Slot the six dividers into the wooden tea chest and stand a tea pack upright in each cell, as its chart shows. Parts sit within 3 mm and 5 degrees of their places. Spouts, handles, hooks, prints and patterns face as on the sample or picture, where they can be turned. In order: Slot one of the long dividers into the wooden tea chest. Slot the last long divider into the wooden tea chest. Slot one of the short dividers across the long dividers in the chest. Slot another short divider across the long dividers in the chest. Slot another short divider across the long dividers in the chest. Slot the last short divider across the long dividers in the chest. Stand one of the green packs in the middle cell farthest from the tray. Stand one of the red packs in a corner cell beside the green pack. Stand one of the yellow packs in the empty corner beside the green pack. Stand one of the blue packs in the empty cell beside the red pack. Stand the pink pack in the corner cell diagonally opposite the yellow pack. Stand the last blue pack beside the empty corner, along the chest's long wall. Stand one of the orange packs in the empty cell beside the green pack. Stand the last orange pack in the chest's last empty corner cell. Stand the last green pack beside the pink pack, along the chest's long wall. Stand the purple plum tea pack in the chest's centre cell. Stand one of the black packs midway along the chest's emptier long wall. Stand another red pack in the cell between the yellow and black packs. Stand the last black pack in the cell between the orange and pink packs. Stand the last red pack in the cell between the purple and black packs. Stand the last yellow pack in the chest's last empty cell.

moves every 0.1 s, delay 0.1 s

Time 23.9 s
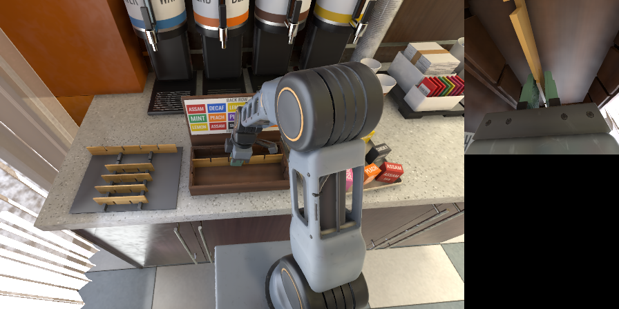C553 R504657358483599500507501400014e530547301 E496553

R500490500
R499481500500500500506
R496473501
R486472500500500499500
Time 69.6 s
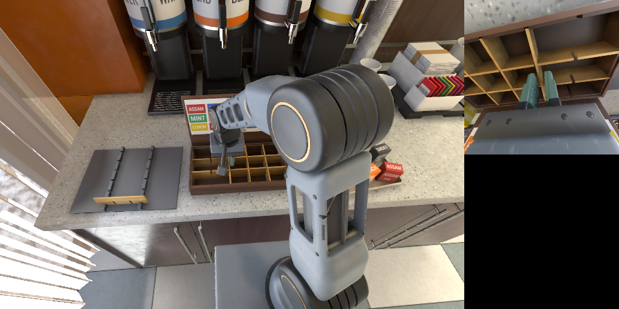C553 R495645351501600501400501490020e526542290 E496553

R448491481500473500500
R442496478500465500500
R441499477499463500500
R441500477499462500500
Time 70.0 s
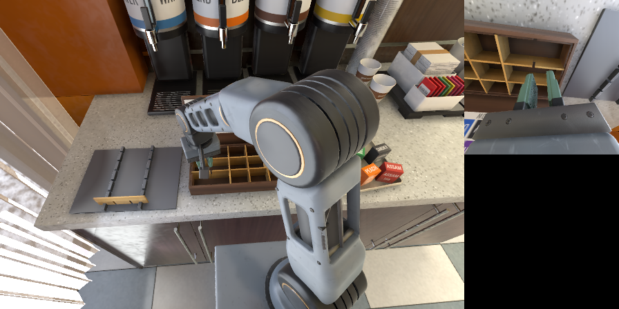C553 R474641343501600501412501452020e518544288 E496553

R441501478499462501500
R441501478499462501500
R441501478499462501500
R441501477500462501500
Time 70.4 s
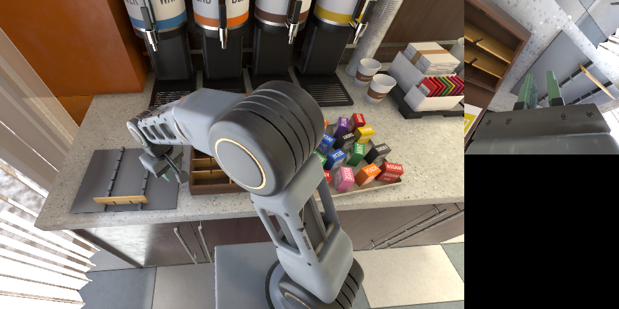C553 R446641332500600500456500410020e506549288 E496553

R440501478500463501500
R444504479500469500500
R450508482500478500500
R463511486500487501500
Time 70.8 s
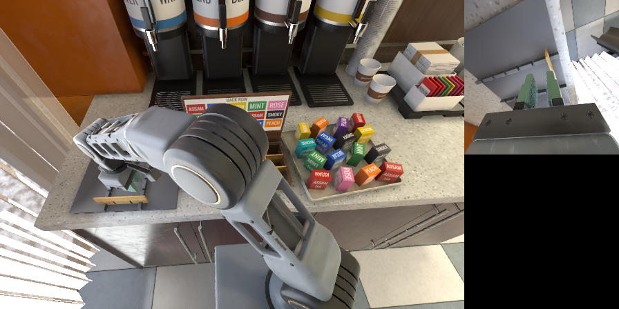C553 R423642324501600501499501400020e492558288 E496553

R478512492500494501500
R491510497
R498506500
hold
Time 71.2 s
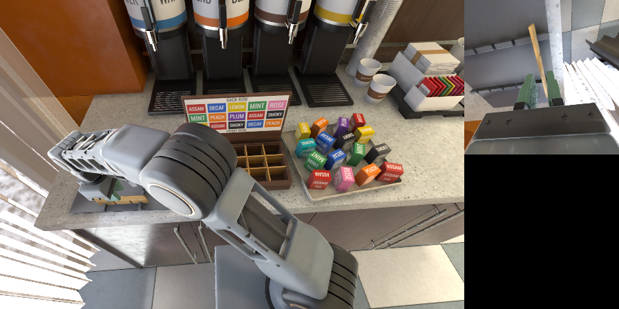C553 R417646321500600501504501400020e488562288 E496553

hold
hold
R500504500499500500500
R501509500
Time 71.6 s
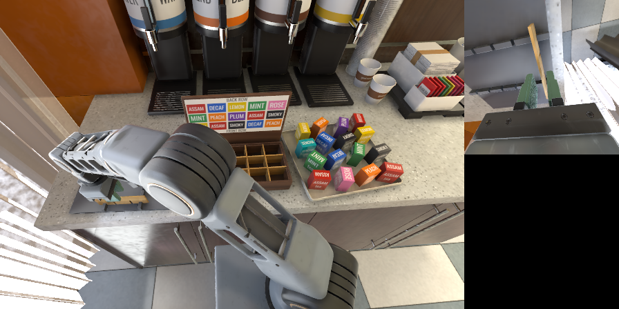C553 R417647321500600500504500400020e488562288 E496553

R501515501
R501517501500500500480
R500516500
R500512500
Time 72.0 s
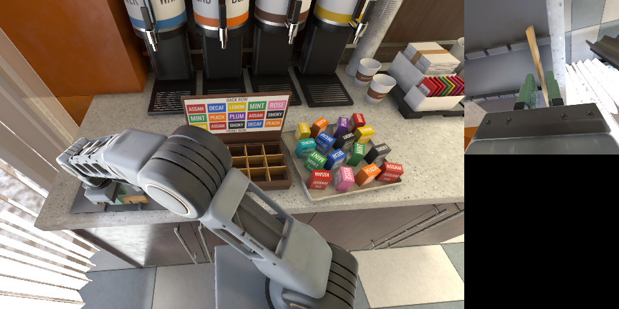C553 R418653322500600500504500400014e486564289 E496553

hold
R500502500
hold
hold
hold
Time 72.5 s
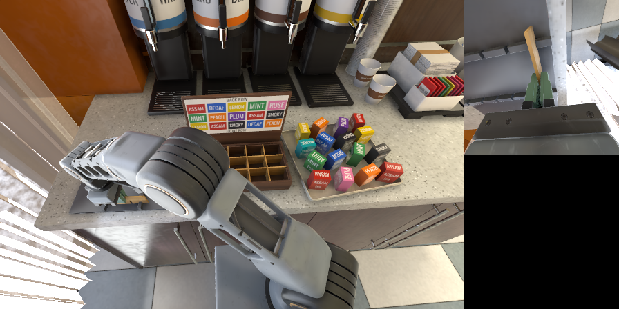C553 R417655322500600500504500400003e485565289 E496553

hold
R500495500
R500488500
R500477500
R502470500
R507467503500502500500
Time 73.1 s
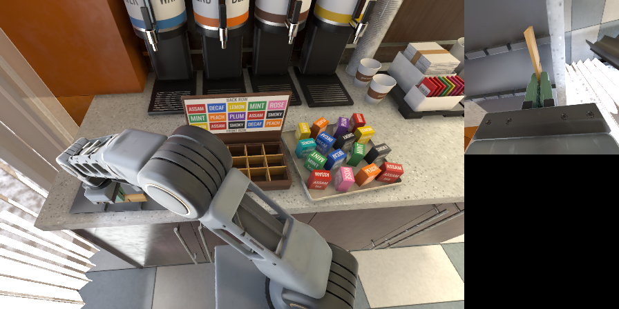C553 R418646321500600500504500400003e488562288 E496553

R517470508499507500500
R534477516499519499500
R550485522499531499500
R559493526499541499500
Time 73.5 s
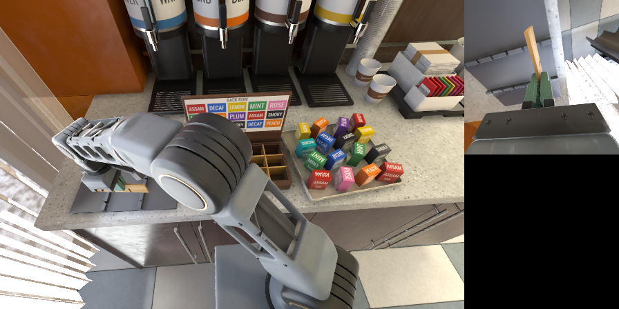C553 R428637326500600499485499401003e498553288 E496553

R561498527498546499500
R561500528498548498500
R562500528498549497500
R563500528499549497500
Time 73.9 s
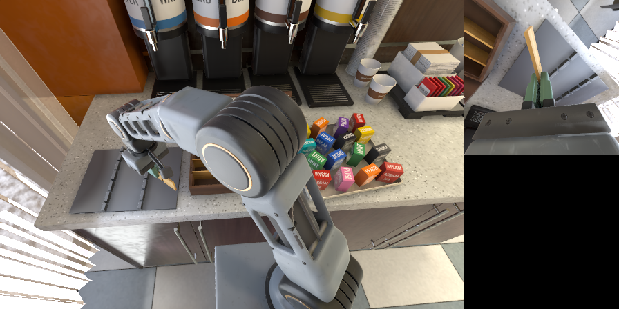C553 R452636337500600496428497430003e511547290 E496553

R562501528499547497500
R556504525499538497500
R549508522499528498500
R533512515500515498500
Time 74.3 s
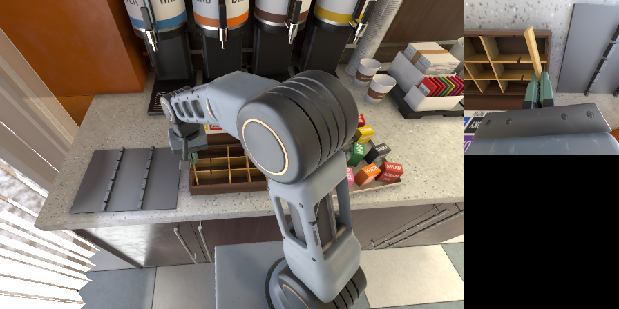C553 R477637348500600494401499484003e521544292 E496553

R518512509500506499500
R506508503
R502504501500500500500
hold
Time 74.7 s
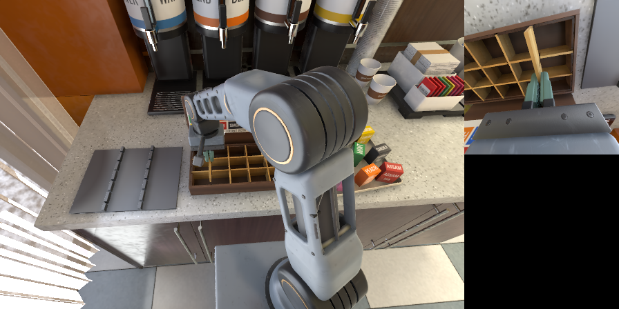C553 R484641351501600494400500493003e521545294 E496553

hold
R500503500501500500500
R500505499
R501506499501500500500
